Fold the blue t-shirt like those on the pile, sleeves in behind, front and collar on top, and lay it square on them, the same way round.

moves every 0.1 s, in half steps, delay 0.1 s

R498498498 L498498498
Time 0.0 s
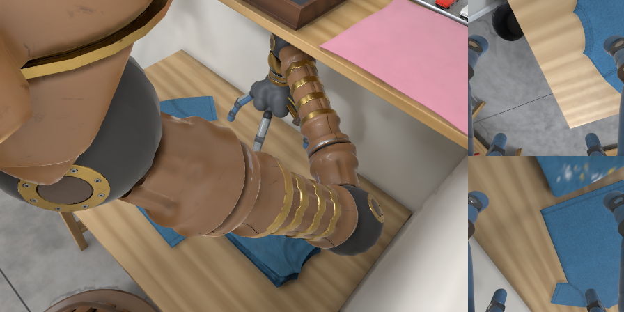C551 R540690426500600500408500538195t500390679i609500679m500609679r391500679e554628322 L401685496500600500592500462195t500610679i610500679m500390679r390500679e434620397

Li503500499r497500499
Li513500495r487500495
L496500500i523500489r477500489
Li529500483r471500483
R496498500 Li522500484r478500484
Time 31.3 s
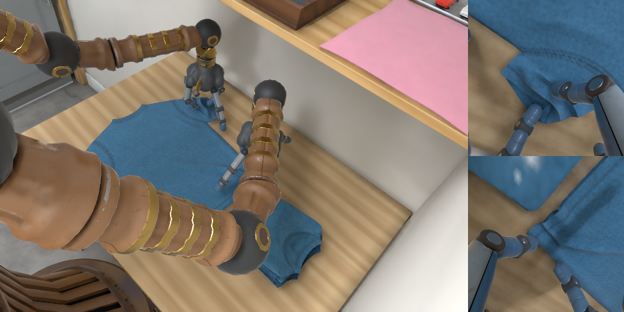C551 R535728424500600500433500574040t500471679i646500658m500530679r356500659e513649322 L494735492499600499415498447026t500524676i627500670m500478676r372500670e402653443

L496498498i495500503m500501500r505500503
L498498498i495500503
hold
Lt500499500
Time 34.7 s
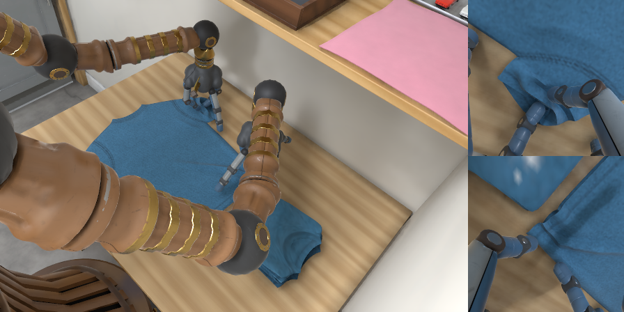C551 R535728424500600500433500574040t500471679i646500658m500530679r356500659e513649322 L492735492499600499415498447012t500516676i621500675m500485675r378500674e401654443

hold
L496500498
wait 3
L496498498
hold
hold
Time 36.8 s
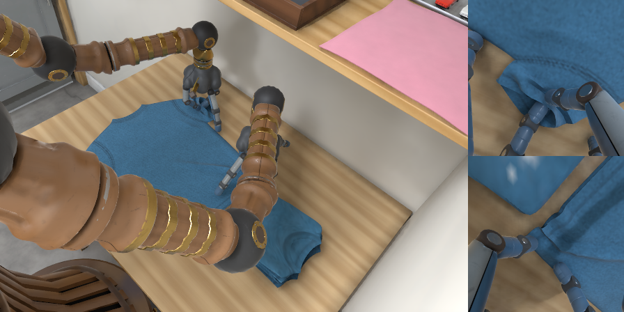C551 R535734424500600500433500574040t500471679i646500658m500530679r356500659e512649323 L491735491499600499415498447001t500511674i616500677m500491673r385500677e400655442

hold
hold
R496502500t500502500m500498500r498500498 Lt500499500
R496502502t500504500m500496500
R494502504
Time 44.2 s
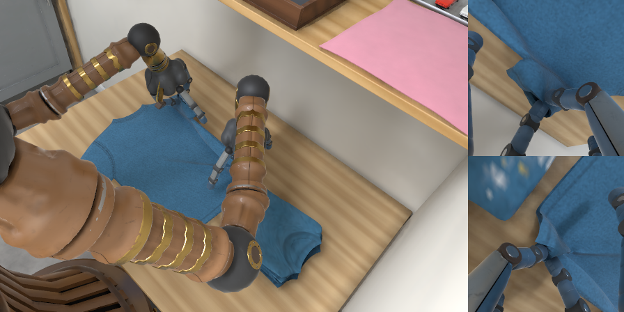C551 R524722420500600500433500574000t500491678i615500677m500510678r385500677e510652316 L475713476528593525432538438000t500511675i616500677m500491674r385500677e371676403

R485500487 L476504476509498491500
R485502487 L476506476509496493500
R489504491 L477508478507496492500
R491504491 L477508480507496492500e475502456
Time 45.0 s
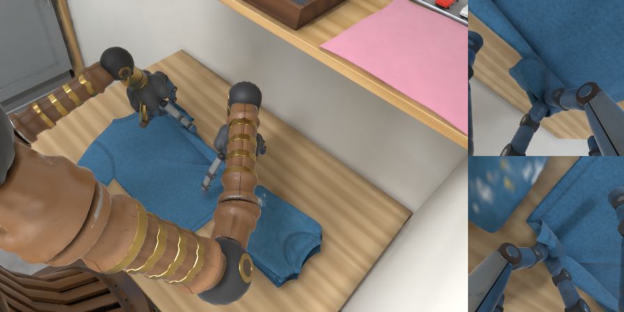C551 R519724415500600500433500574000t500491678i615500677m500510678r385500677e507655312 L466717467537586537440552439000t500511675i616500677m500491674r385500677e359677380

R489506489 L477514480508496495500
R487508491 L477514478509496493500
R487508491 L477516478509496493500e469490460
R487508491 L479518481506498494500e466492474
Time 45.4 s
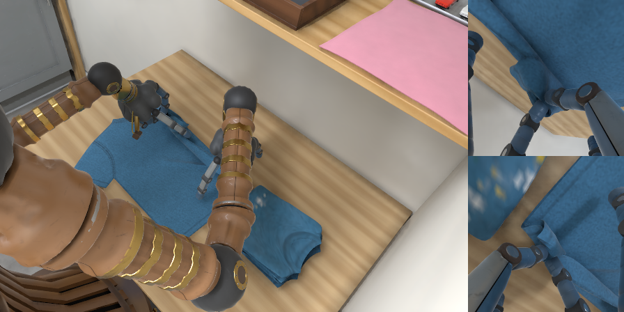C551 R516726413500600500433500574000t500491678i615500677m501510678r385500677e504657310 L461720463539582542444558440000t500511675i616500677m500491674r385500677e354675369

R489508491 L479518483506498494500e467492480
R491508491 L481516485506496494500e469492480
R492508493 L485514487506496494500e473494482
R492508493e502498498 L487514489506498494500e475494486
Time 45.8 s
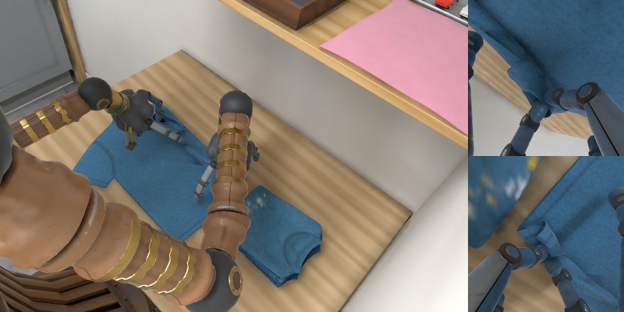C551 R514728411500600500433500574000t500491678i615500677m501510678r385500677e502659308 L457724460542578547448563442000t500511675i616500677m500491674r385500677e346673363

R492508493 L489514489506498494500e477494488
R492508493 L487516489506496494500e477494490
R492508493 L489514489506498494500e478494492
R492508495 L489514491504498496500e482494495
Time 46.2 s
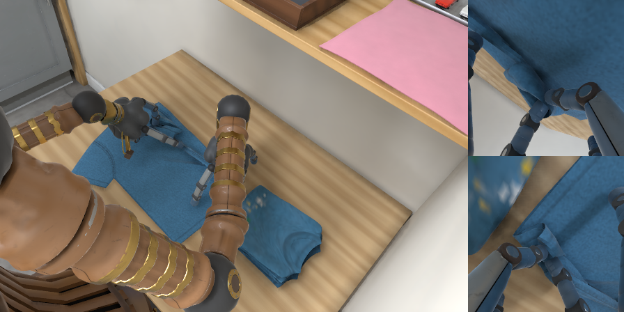C551 R513730410500600500433500574000t500491678i615500677m501510678r385500677e502659307 L455727457544574551452568444000t500511675i616500677m500491674r385500677e340672360

R494508496 L489514491504498496500e486496493
R494508496 L492512493504498496500
L496506496
L498502496502500498500
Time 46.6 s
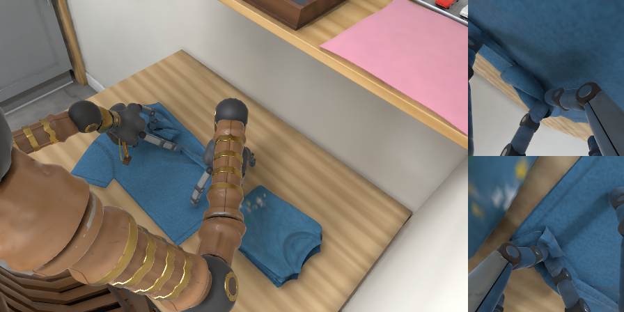C551 R512732409500600500433500574000t500491678i615500677m501510678r385500677e501660306 L453730456545571554455570445000t500511675i616500677m500491674r385500677e337671358

L498500498
hold
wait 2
R500500500 L498500502
hold
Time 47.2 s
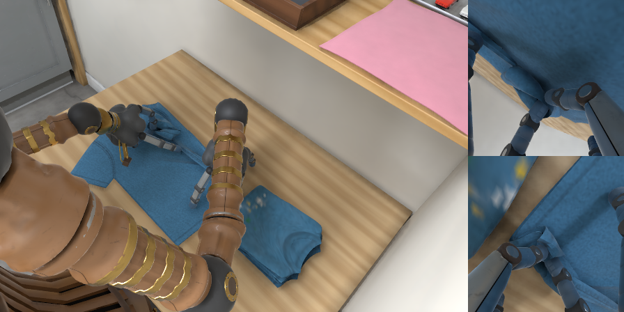C551 R512732409500600500433500574000t500491678i615500677m501510678r385500677e501660306 L453730456545570555455571446000t500511675i616500677m500491674r385500677e337670357

hold
L498498500
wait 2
Rt500506496i503500498m499488493r497500499 L494502496
R500500498t500500499i515500492m499497497r485500492 L490504493
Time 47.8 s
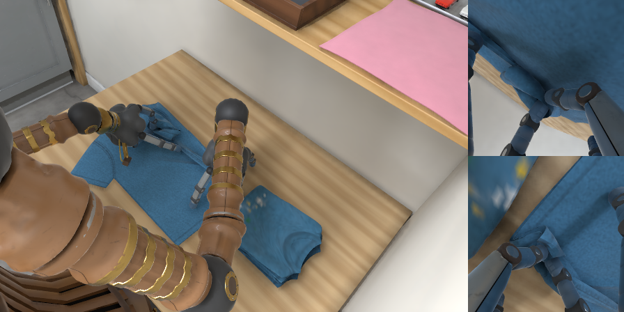C551 R512732410500600500433500574000t500491678i615500677m501510678r385500677e501660306 L453730456545570555455571446000t500511675i616500677m500491674r385500677e337671357

R500500496t500492500i522500487m499506499r478500487 L491502491
R500500496t500490501i525500483m500510501r476500484 L491502491
R500500496t500491501i517500487m500511502r482500487 L492502495498500502500t500501500i507500496m500499500r492500496
R502500496t500496501m500506502 L496500498496500504500t500505502i519500490m500493503r483500491
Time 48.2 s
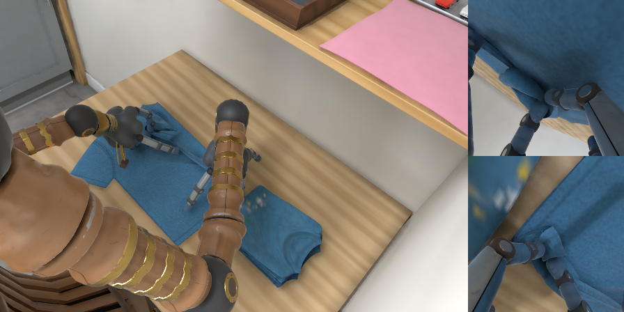C551 R513732409500600500433500574014t500482678i640500663m500516678r360500663e501660305 L451731454545571554455571446001t500511675i616500677m500491674r384500677e335670356

R500498496i504500497 L498496500496500504500t500509504i524500485m500489505r477500486
R498498494 L500496500494500506500i520500486m500490504r483500489
R493498489 L498496500491500507500i511500490r487500490
R489500485 L496498498489500507500i510500492m500497501r491500493
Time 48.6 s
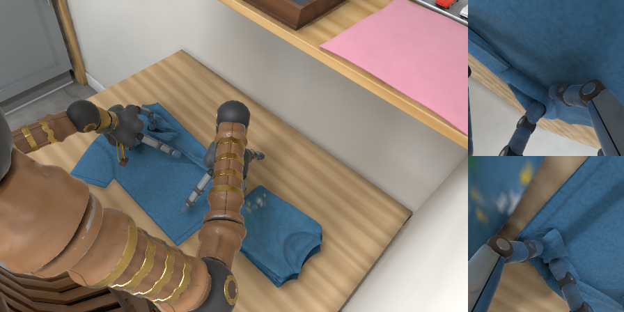C551 R513732408500600500433500574020t500480679i646500657m500520679r354500657e501660305 L451731454542575551452566443019t500520679i639500664m500481678r362500663e336670357

R487500483 L494498496487500509500i505500496
R487498483 L492498493487500511500i504500496
R483498479 L489498491485502513500
R482498477 L487496489483504515500
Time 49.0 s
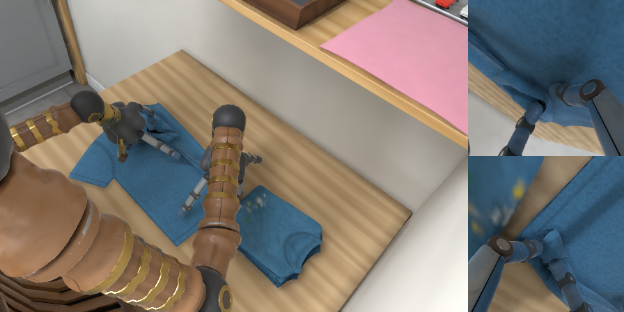C551 R511732404500600501433500574020t500480679i646500657m500520679r354500657e498661301 L450731453537582544447557437021t500521679i645500658m500480679r354500657e339672361

R482500477 L485496489481504515500
R481500479 L483498489481504515500
R481500479 L483496487483504517500
R481498479 L481494485483504517500
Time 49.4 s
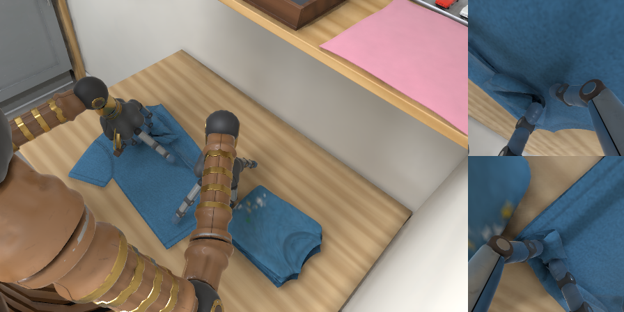C551 R507732399500600501433500574020t500480679i646500657m500520679r354500657e495663296 L446731450528591531440542432021t500521679i646500657m500480679r354500657e342674365

R481498479m501499500 L479490483483504517500
R479496479 L481486485483504515500
R477492478 L481480485483506517500
R477486480 L481476485483506517500
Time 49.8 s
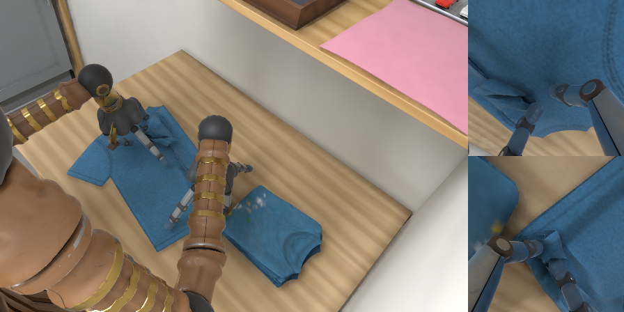C551 R503732395500600501433500574020t500480679i646500657m500519679r354500657e493664291 L442729446518597519433526430021t500521679i646500657m500480679r354500658e346675369

R477476480 L481472485483504515500
R475466478 L483468487485504515500
R475460478 L485466489487504513500
R477458478 L487468489489504511500
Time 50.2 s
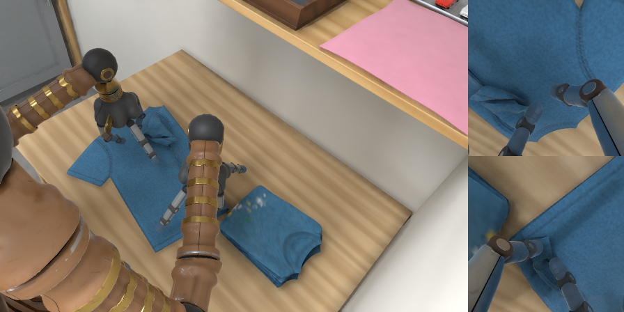C551 R498726390500600501433500574020t500480679i646500657m500519679r354500657e492664287 L438722442508599507428511431021t500521679i646500657m500480679r354500658e351676375

R479460481 L489474491489504511500
R481468485 L490478493491504511500
R489482491 L494486498
L498494500498500502500
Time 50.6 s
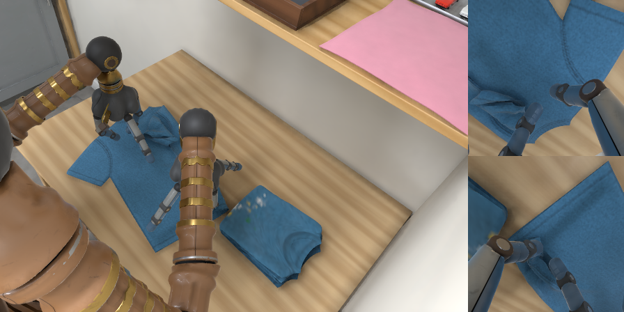C551 R494718386501600501433500574020t500480679i646500657m500519679r354500657e492663283 L435717440500600501426501433021t500521679i646500657m500480679r354500658e355677380

hold
hold
L498500500
L498502500
R498500500e494492504 Le500486498
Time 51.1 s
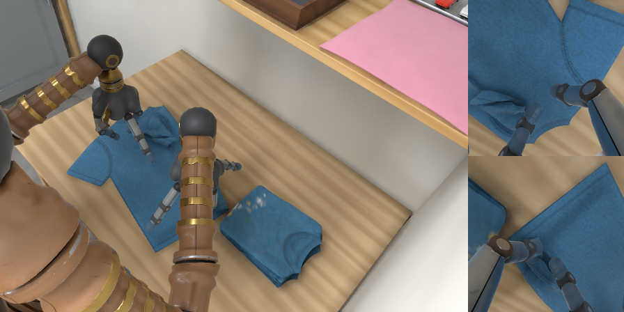C551 R494718386500600500433500574020t500480679i646500657m500519679r354500657e492663283 L435717440500600500426500433021t500521679i646500657m500480679r354500658e355677381

Re492480501 Le498476496
Re494472500 Le496468496
Re496468498 Le494466496
Re496466498 Le494464494
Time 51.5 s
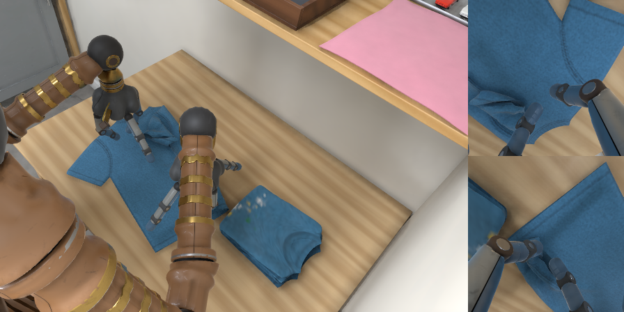C551 R494718387500600500433500574020t500480679i646500657m500519679r354500657e491660283 L436717440500600500426500433021t500521679i646500657m500480679r354500658e355673380

Re496464500 Le496462494
Re496464500 Le496462496
Re496468500 Le496466496
Re498474500 Le498472498
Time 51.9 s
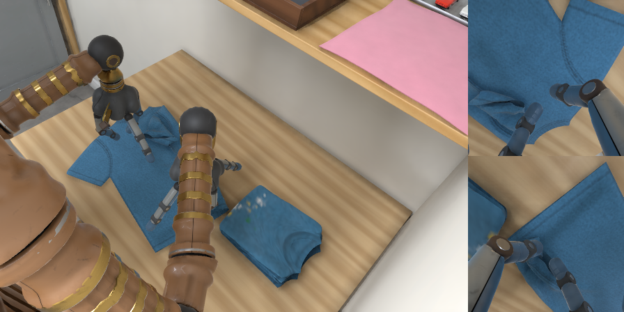C551 R494718386500600500433500574020t500480679i646500657m500519679r354500657e490652283 L435717440500600500426500433021t500521679i646500657m500480679r354500658e354664378

R498496498e498480502 L498496500e500478498
Re498486502 Le500486500
hold
hold
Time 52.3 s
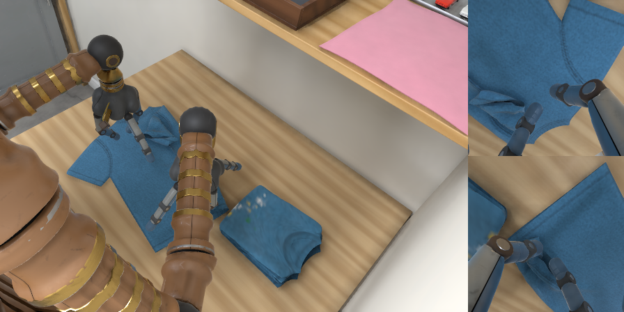C551 R494718386500600500433500574020t500480679i646500657m500519679r354500657e490647282 L435717440500600500426500433021t500521679i646500657m500480679r354500658e353659378

hold
hold
hold
R492498495500510500500t500495500m500505500 L490498493500498500500t500505500m500494500
R487498489500520500500 L483500489t500507500m500493500
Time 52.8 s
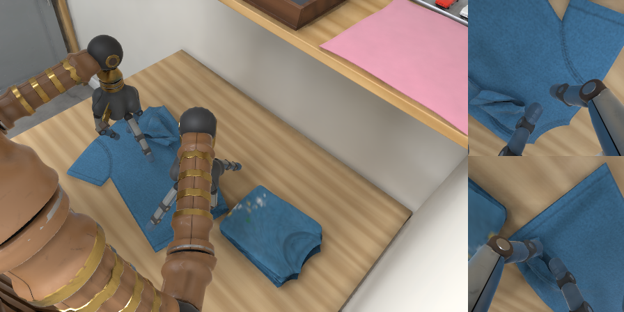C551 R494718386500600500434500575020t500480679i646500657m500519679r354500657e490647282 L435717440500600500426500433022t500521679i646500657m500479679r354500658e353659378

R483498487500526500500 L479500487500496500500
R481498485500526500500 L477500484500496500500
R481500485500528500500 L475502482500496500500
R481500483498530500500 L475504482500494500500
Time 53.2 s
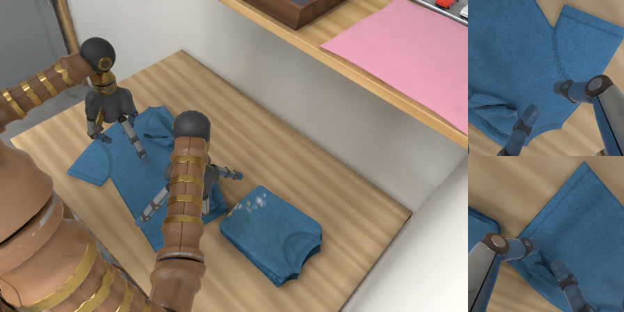C551 R490718383500600500450500586029t500475679i646500657m500524679r354500657e485648280 L431717437500600500428500431035t500528679i646500657m500473679r354500658e350658374

R481500483498530500500 L473504482500494500500
R479500483500530500500 L473504482500494500500
R479500481500532500500e489500483 L473504482500494500500
R479500481500532500500e505494482 L471504482500494500500
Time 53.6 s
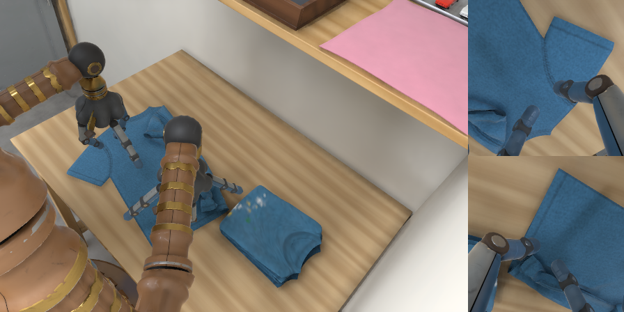C551 R486718379500600500472500596029t500475679i646500657m500524679r354500657e481650276 L425718433500600500431500427035t500528679i646500657m500473679r354500658e345657368

R479502481500532500500e515490483 L473506482500496500500
R479502481498534502500e517488485 L473508482500496500500
R481502481498534502500e517488485 L475508482500494500500
R481502481500534500500e515488485 L477508482500494500500
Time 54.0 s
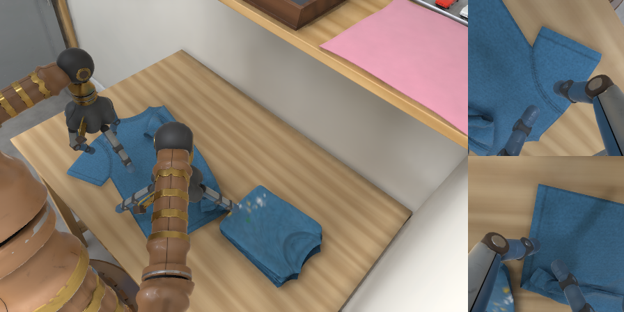C551 R482719375500600500498500600029t500475679i646500657m500524679r354500657e483648272 L420720429500600500434500425035t500528679i646500657m500473679r354500658e341655362

R481504483500534500500e515490485 L477508484500494500500
R483506483500534500500e515490487 L477508486500494500500
R483506485500534500500e515490489 L481508487500496500500
R485508483500534502500e515488489 L481510487500496500500
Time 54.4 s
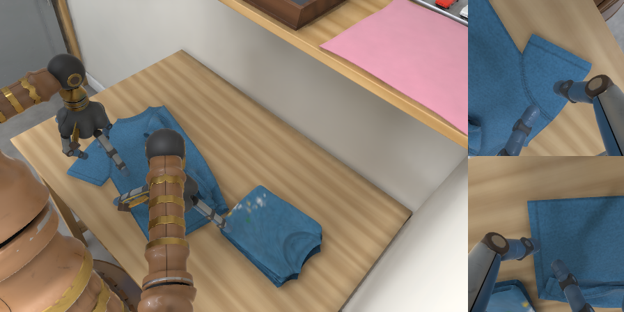C551 R478720371501600500525500597029t500475679i646500657m500524679r354500657e486645268 L415722426500600500438500422035t500528679i646500657m500473679r354500658e338653357

R485512485500534502500e515488489 L481514489500494500500
R485514485500532500500e511492491 L483514489
R487514485500530500500e499498490 L483514489500496500500
R489514487500532500500e499496490 L485512491500496500500e484494495
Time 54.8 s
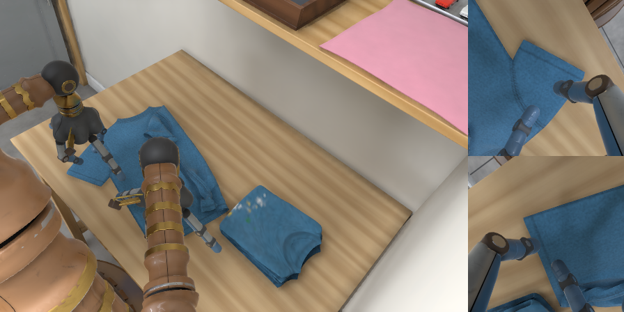C551 R476723368500600500550500587029t500475679i646500657m500524679r354500657e489643266 L412725423500600500440500420035t500528679i646500657m500473679r354500658e335651354

R489514489500530500500e506494494 L486512493500496500500e486496499
R489514491500528500500e500498494 L488512493500496500500
R491514491500528500500e502498494 L488512493
R493512491500526500500e510494497 L490512493500498500500
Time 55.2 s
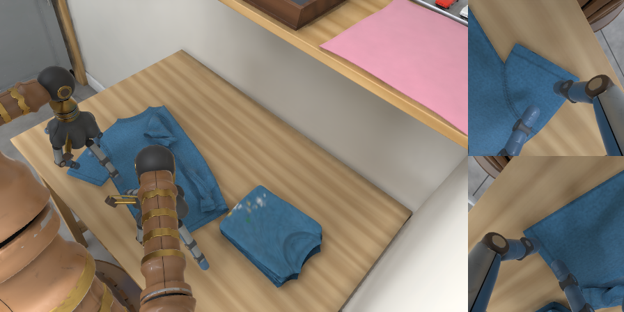C551 R473727366500600500569500573029t500475679i646500657m500524679r354500657e489642264 L409728422500600500443500418035t500528679i646500657m500473679r354500658e332650352

R495510492500524500500e504496496 L492510495
R494510494500522500500e504496496 L494508498500498500500
R494506496500512500500e506496498 L494504498
hold
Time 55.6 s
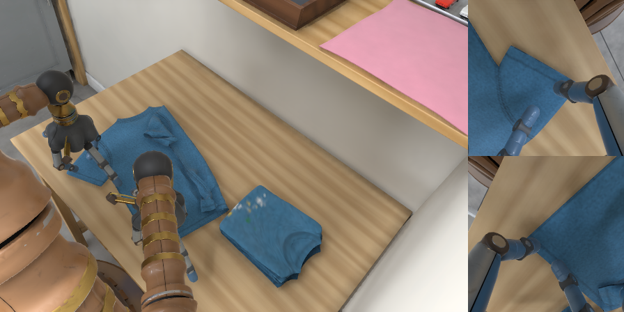C551 R472729364500600500580500559029t500475679i646500657m500524679r354500657e490641264 L408730421500600500444499417035t500528679i646500657m500473679r354500658e332650351

R498498500500500500500
hold
L498500500
R498504500 L498506500
R496510500 L498510500
R496512500 L500510500
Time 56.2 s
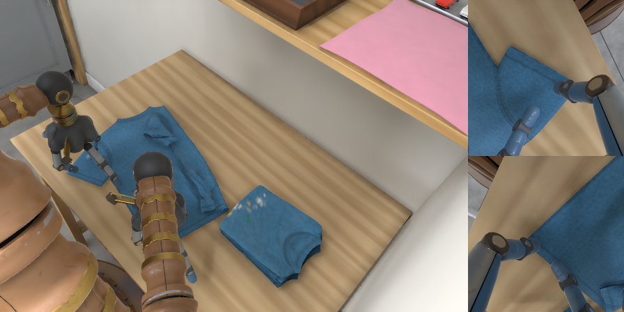C551 R472730364500600500581500559029t500475679i646500657m500524679r354500657e490641264 L408730421500600500444499417035t500528679i646500657m500473679r354500658e332650351

R496510500 L500510500
R496508500 L498508500
R498508500 L498508500
R498508500 L498508500
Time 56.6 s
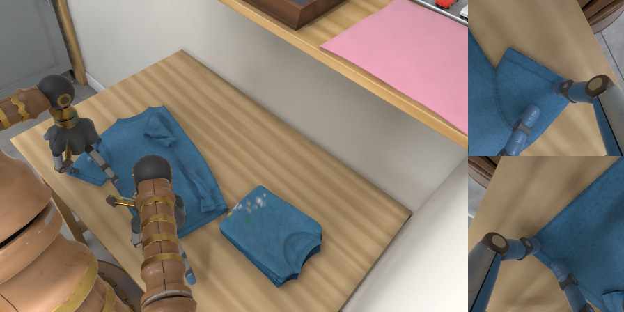C551 R472732364500600500581500559029t500475679i646500657m500524679r354500657e490642264 L408733421500600500444499417035t500528679i646500657m500473679r354500658e332650351

R498506500 L498506500
R498504500 L498504500
R498504500 L498504500
hold
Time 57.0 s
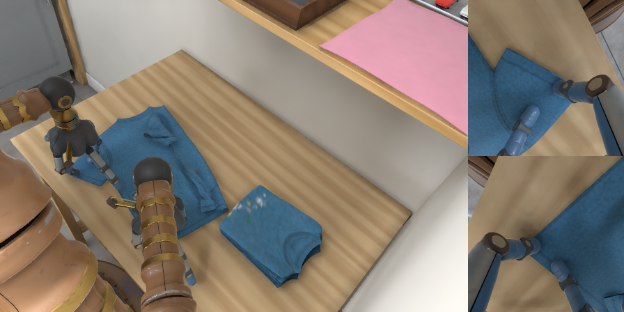C551 R472734364500600500581500559029t500475679i646500657m500524679r354500657e490642265 L408734421500600500444499417035t500528679i646500657m500473679r354500658e332650351

Rt500503500m499497500 Lt500497500m500502500
R500502500t500505500m500495500 L500502502t500495500m500504500
Rt500505500 L500502504t500495500m500504500
R502502502t500505500m500495500 L500502504t500495500m500504500
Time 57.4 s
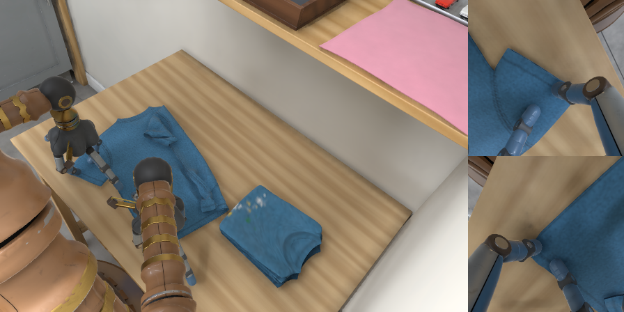C551 R472734364500600500581500559022t500479679i646500657m500520679r354500657e490642265 L408734421500600500444499417029t500523679i646500657m500475679r354500658e332650352

R502502502t500505500m500496500 L500504504t500495500m500504500
R502502502t500504500m500496500 L500504504t500495500m500504500
R502502502t500504500m500496500 L500504504t500496500m500504500
R502502502t500504500m500496500 L500504502t500496500m500504500
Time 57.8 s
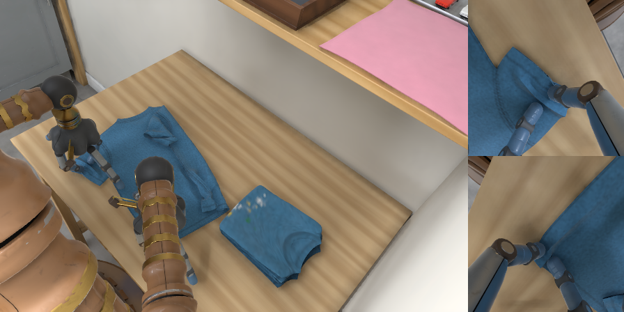C551 R473734365500600500581500559010t500485679i646500657m500515678r354500657e490642265 L409734422500600500444500417017t500517678i646500657m500480678r354500658e333650353

R502502502t500504500m500496500 L500504502t500496501m500504501
R502502502t500504500m500496500 L500504504t500496501m500504501
R502502502t500504500m500496500 L500504504t500496500m500504500
R502504502t500504500m500496500 L500506504t500495500m500505500
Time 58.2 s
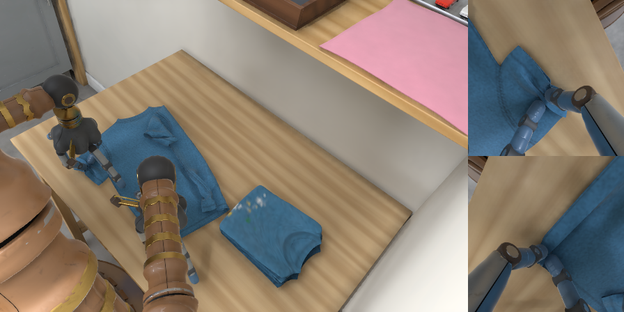C551 R474734365500600500581500559001t500490679i646500657m500511679r354500657e490642266 L409734423500600500444500417006t500511679i646500657m500486679r354500658e334651353

R502504502t500500499m500495501 L500506504t500496500m500505500
R502506502t500503498m500496498 Lt500496500
R502506502t500509496i497500502m500491495r503500502 L500506502t500499499m500502499
Rt500513494i493500506m500487492r507500506 Lt500494497i498500502m500507496r502500502
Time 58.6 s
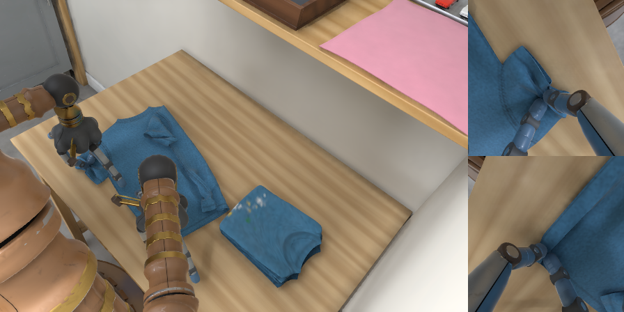C551 R474734366500600500581500559000t500488680i646500658m500508679r354500658e490642266 L410734424500600500444500417000t500508680i646500657m500489680r354500658e334651354

Rt500513494i492500506m500485491r507500506 Lt500490495i493500506m500513493r507500506
Rt500512493i492500506r508500506 Lt500488494i492500506m500515492
Ri492500506r508500506 Li492500506r508500506
Rt500512493i492500505r508500506 Li492500506m500515491r508500506
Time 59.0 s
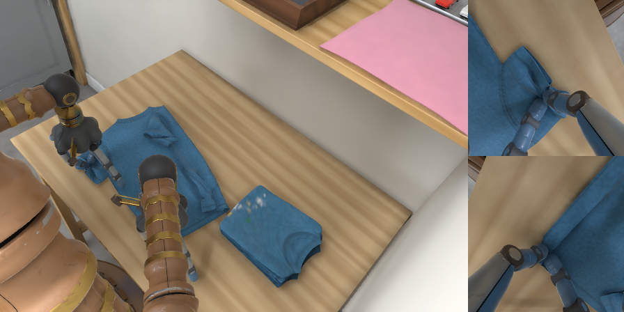C551 R474734366500600500581500559000t500490680i636500665m500509680r363500665e490642266 L410734424500600500444499417000t500508680i639500663m500489679r360500663e334651354

Ri492500505r508500505 Li492500505r508500506
Ri492500505r508500505 Li492500505r508500505
Ri492500505r507500504 Li492500505r508500505
Ri491500505r508500504 Li492500505r508500505
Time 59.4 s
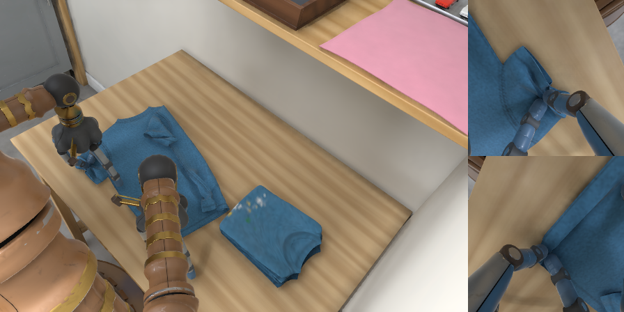C551 R474734366500600500581500559000t500490680i627500671m500509680r373500672e490642266 L410734424500600500444499417000t500507680i629500669m500489679r370500670e334651354

Ri491500504 Li492500504r508500505
Ri493500503r506500503 Li491500504
Rr506500502 Li493500504
Rr505500502
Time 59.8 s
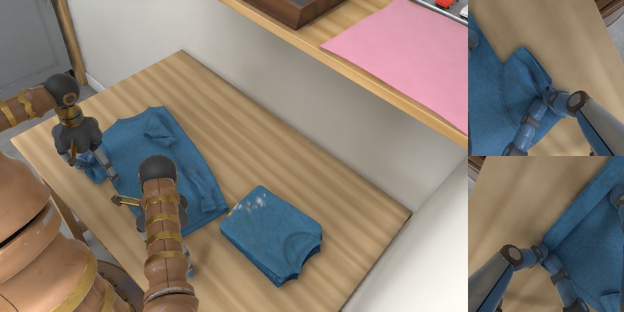C551 R474734366500600500581500559000t500490680i617500676m500509680r381500675e490642266 L410734424500600500444499417000t500507680i619500675m500489679r379500675e334651354

Li497500502
hold
R502504500 L498504502
R502500500 L498498502
R500498502 L498492502
